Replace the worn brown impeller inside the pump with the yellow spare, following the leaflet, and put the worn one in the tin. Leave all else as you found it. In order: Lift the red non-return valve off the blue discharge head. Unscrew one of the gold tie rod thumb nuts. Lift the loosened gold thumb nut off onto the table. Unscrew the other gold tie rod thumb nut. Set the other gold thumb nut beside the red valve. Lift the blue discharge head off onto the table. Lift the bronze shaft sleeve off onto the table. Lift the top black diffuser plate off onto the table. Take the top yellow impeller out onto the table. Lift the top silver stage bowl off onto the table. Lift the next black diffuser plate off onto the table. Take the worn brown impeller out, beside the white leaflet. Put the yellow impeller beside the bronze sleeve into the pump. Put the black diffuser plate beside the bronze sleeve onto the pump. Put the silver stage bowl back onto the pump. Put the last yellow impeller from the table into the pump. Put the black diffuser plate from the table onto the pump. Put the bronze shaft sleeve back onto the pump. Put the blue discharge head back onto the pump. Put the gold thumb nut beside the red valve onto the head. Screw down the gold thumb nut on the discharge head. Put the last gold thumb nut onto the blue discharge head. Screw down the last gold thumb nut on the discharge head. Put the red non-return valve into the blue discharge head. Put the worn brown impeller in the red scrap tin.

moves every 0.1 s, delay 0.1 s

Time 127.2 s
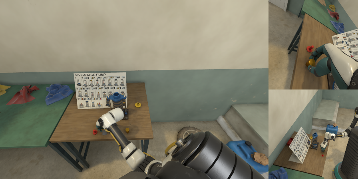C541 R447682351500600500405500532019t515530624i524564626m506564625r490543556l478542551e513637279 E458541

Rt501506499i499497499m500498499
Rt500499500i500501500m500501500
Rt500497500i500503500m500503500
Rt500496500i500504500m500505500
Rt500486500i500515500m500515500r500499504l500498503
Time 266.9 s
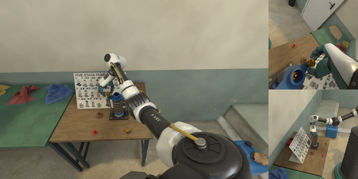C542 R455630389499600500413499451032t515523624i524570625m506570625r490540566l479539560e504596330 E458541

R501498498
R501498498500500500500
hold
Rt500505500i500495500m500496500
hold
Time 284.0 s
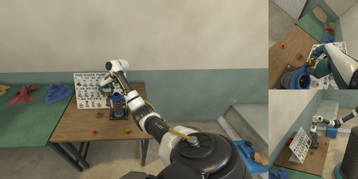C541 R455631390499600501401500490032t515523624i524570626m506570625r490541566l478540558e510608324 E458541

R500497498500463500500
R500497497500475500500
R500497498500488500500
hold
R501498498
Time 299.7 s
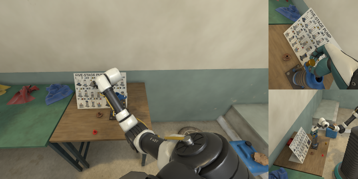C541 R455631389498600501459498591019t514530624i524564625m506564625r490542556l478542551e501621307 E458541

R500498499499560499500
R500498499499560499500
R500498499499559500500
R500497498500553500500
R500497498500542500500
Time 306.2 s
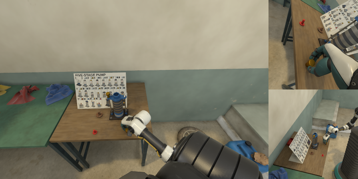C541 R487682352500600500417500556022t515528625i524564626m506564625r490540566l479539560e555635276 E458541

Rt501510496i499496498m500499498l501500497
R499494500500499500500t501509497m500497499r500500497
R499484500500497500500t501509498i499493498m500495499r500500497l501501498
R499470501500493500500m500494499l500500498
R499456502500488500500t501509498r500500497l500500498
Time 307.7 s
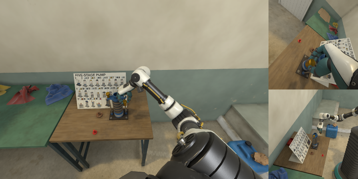C541 R484632376500600500400500494020t515530624i524564625m506565625r490542556l478542551e556611318 E458541

R494475538500480500500
R495487527501486500500
R497496515501492500500
hold
hold
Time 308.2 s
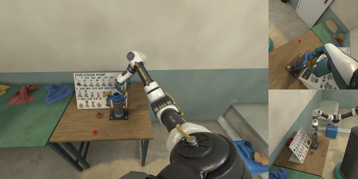C542 R483625390500600499405499469020t515530624i524564625m506565625r490543556l478542551e533602331 E458541

hold
R500498499
hold
hold
R500499498
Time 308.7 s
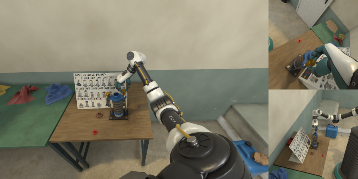C541 R483625391500600500405500469020t515530624i524564625m506565625r490543556l478542551e531602331 E458541

R502499498499500501500
R502500498
R501501499
R500503498
R500504498
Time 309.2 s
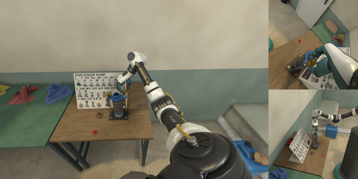C542 R483626391499600499405498469020t515530624i524564625m506565625r490543556l478542551e532602331 E458541

R500504498
R500504498
R500505498
R500505498
R500503498
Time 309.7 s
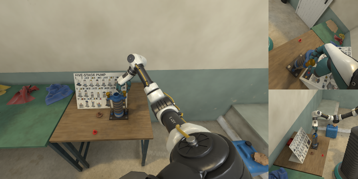C541 R483629390499600499405498469020t515530624i524564625m506565625r490543556l478542551e532603331 E458541

hold
hold
R500499499500505500500t502515496i498492497
R500499499500511500500i498491497m500494498
R500499499500523499500
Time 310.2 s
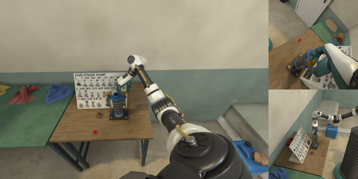C541 R483630391499600499404498473020t515530624i524564625m506564624r490543556l478542551e533603330 E458541

R500499499500534499500
R500499499500545499500
R500499499500552500500
R500499499500556500500
R499499499500557500500
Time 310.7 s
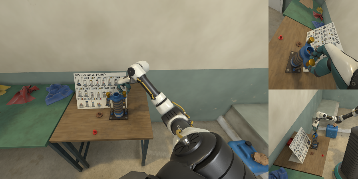C541 R483630391499600499408500540020t515530624i524564625m506564624r490543556l478542551e545611323 E458541

R499499500500557499500
R499499500500555499500
R500499500500556499500
R500499500499557499500
R500499500499558498500t501517495i499492498
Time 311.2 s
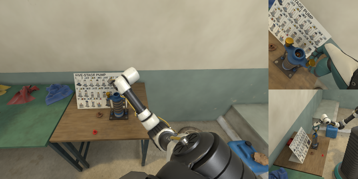C541 R483630391498600499482500598020t516529624i524563625m506563624r490543556l478542551e529624311 E458541

R500499500499559498500
R500499500499557498500
R500498500499550499500
R501498500500537499500
R501498499500520499500
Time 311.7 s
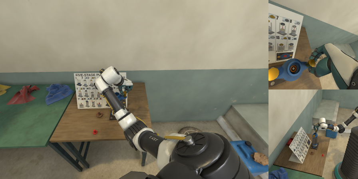C541 R483630391498600499568502573019t514529624i524562625m506563624r490543556l478542551e503620310 E458541

hold
hold
R500498499499495500500t504515496i499496499m500497499
R499498499499487500500t501506499i500498500m500499500
R499498499500472500500t500499500i500501500m500501500
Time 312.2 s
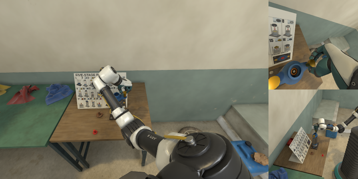C541 R483630391499600499573501568020t514528624i524562625m506563624r490543556l478542551e500617311 E458541

R499499499500458500500t499497500i500503500m500503500
R500499499500447500500t499495500i500505500m500505500
R500498499501442500500t500496500i500506500m500506500r500499502l500500502
R500498498501441501500m500503501r500498506l501498505
R499498498501442501500t501500500r500498504l500499503
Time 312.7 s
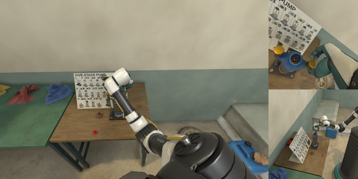C541 R483630391499600499502501600031t514523625i524568625m506570625r490543557l478542552e515624309 E458541

R499498498500442501500m500500501r500497504l501498505
R499498498500444501500r500498504l500499504
R499498498500444501500
R499498498500444501500
R500497499500443501500r500501502l501500501
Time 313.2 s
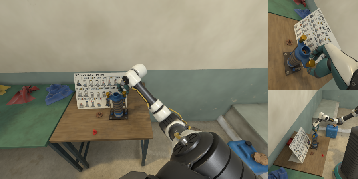C541 R482630391500600499418500558032t514523625i524570625m506570626r490539564l478539559e542617317 E458541

R500498499500443501500i499501500
R499497499500445502500
R499498499500447502500
R499497498500456501500
R499497497500476500500
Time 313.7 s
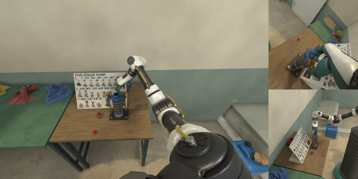C542 R483630391499600499405498468032t514523625i523571625m506570626r490540566l479539559e533604329 E458541

R500497498501492500500
hold
hold
hold
hold
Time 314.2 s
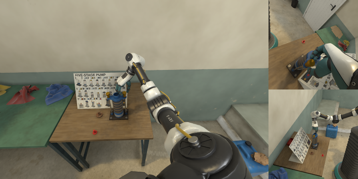C541 R483630391499600499410499456032t514523625i523571625m506570626r490540566l479539559e527601332 E458541

R499498498
R500498497
hold
hold
hold
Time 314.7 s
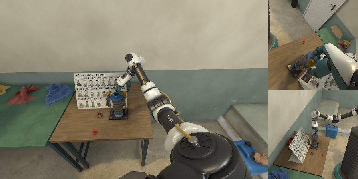C541 R483630390499600499410499456032t514523625i523571625m506570626r490540566l479539559e528601332 E458541

hold
Rt501506500i500495500m500494500
hold
Rt500506500i500495500m500494500
Rt500500499i500495500m500496500
Rt500504499i500499500m500498499
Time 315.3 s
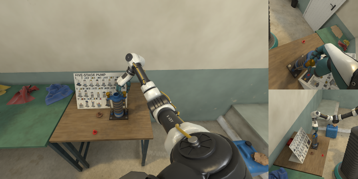C542 R483630390499600499410499456023t515527625i523565625m506564626r490540566l479539559e528601332 E458541

Rt501511497i500497499m500495498r500500498l500500498
Rt502518495i499495498m500493496r500500497
Rt502519495i499494498l501500497
R500498498500506500500i499493498m499492497r500500497
R500498498500519500500r500500497l501500498
R500498497500531500500l500500498
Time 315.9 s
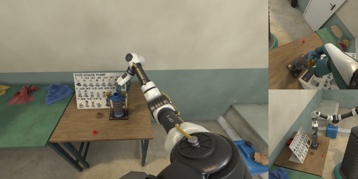C542 R483630390499600499409499458020t515529624i523564625m506563625r490540562l479539557e528601331 E458541

R500498498500537500500r500500497l500500498
R499498498499542500500
R499498498499548500500r500501497l500501498
R499498498499552500500
R499498498500556500500
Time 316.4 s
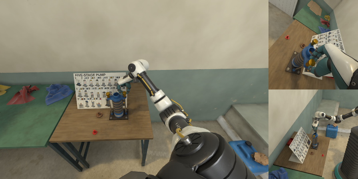C542 R483630390499600499402499522019t514529624i523564625m506563625r491540559l479540554e543610323 E458541

R498498498500557499500r499501499l500501498
R498498498500557499500
R499498499499556499500
R499498499499557499500r500501499l500501499
R499498499499557499500
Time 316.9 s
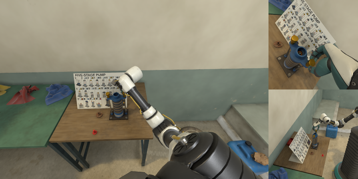C541 R483630390498600499470501596019t514529624i523564625m506563625r490541557l478541551e525624310 E458541

R499498499499559498500
R499498499499560498500
R498498499499554498500
R499498499500545498500
R499497499500529499500
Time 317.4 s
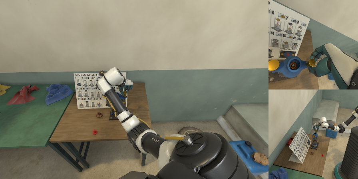C541 R483630391498600499555502583019t514529624i523564625m506563625r490542556l478542551e504621309 E458541

R499497499499513499500t505518495r500501500
hold
hold
R500498499500500500500
hold
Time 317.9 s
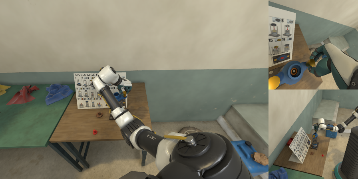C541 R483630391499600499575501566019t514529624i523564625m505563625r490543556l478542551e499617311 E458541

hold
hold
Rt504517495
R499498499499495499500t502508498i499497499m500497499
R499498499500488499500t500499500i500501500m500501500
R499498499500473500500t500498500i500502500m500503500
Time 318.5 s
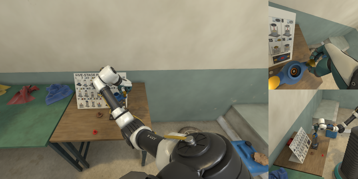C541 R483630391499600499574501567020t514529624i523564625m505562625r490543556l478542551e499617311 E458541

R499498499500458500500t500496500i500504500m500505500
R500498498500447500500t500495500i500506500m500507500r500499502l500499502
R500498498500442500500i500504501r500499504l500499503
R500498498500442501500t501498500i500502500m501503500l501498506
R500498498501443501500t501500500r500499506l501499503
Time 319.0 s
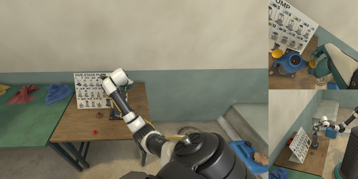C541 R483630391499600499512501599032t514523625i523570625m505570625r490542558l478541552e515624308 E458541

R500498498501445501500
R499498498500445500500t500501500r500499504l500500502
R499498498500445500500r500499503
R500498499500443501500r500500502
R500498499500443501500r500500501l500500502
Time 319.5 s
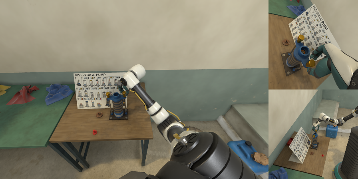C541 R482630390500600499425501566032t515523625i523570625m506571625r490540565l478540557e542617317 E458541

R500498499500444501500
R500498499500446501500
R500498500500447501500l501499501
R499498499500455501500
R499497498500474501500
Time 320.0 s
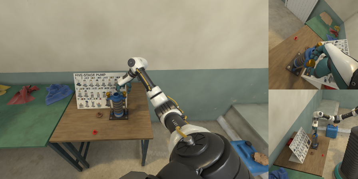C541 R483630390499600499403499477032t515523625i523570625m506571625r490540566l478540559e534605329 E458541

hold
hold
R501498498
hold
hold
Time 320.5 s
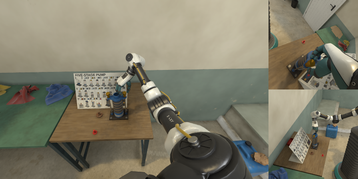C541 R483630390499600499410498456032t515523625i523570625m506571625r490540566l479539560e528601332 E458541

Rt500506500i500496501m500495500
hold
Rt500506500i500495500m500495500
Rt500500499i500495500m500495500
Rt500505498i500497499m500499499
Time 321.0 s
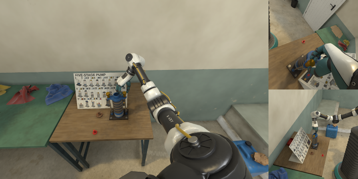C542 R483630390499600499410498456024t515527625i523566626m506566625r490540566l479539560e528601332 E458541

Rt501511497i500495498m500497498r500500498l500500498
Rt502518495i499493497m500495497r500500497
Rt502518495l501500497
R500498498500505500500i499493498m499495498r500500497
R499498498500517500500r500500497l501501497
